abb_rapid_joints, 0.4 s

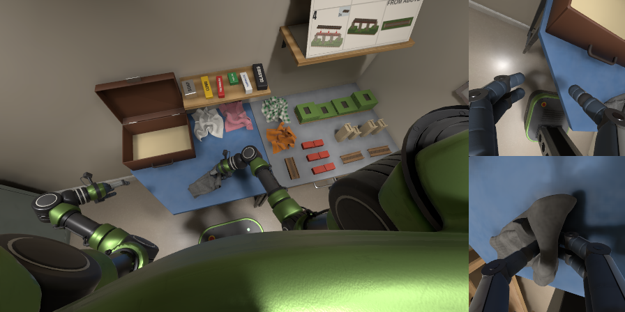R joints -10 -7 84 67 -72 84, 400 -7 33, 2 41 -91, -5 -91 -41, 8, tips 0 -13 144, 12 13 145, -12 13 146. L joints 52 3 89 58 -114 59, 421 419 122, 34 -24 -91, 17 -94 31, 60, tips 0 39 145, 12 -38 147, -12 -38 146. Torso joints 756. Base. Camera 91 -13 939, 40 -10 -91, -24 -97 0
T_ROB_R: MoveAbsJ [-10.4,-7.2,84.2,66.9,-72.5,83.5], vmax, fine, tool0;
T_ROB_R: g_MoveTo 8.4;
T_ROB_R: Set_thumb [0.0,-12.8,143.9];
T_ROB_R: Set_index [11.5,12.5,145.4];
T_ROB_R: Set_middle [-11.5,12.9,145.5];
T_ROB_L: MoveAbsJ [51.5,3.5,89.1,58.2,-114.0,59.5], vmax, fine, tool0;
T_ROB_L: g_MoveTo 59.8;
T_ROB_L: Set_thumb [0.0,39.0,145.4];
T_ROB_L: Set_index [11.5,-37.9,146.7];
T_ROB_L: Set_middle [-11.5,-37.9,146.5];
Set_torso [755.9];
Set_base [0.0,0.0,0.0];

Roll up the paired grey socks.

T_ROB_R: MoveAbsJ [-20.4,-5.7,91.2,47.3,-71.4,101.0], vmax, fine, tool0;
T_ROB_R: g_MoveTo 0.0;
T_ROB_R: Set_thumb [0.0,-6.9,141.8];
T_ROB_R: Set_index [11.5,7.8,143.6];
T_ROB_R: Set_middle [-11.5,8.9,143.9];
T_ROB_L: g_MoveTo 60.5;
T_ROB_L: Set_thumb [0.0,39.5,145.4];
T_ROB_L: Set_index [11.5,-38.3,146.7];
T_ROB_L: Set_middle [-11.5,-38.3,146.5];
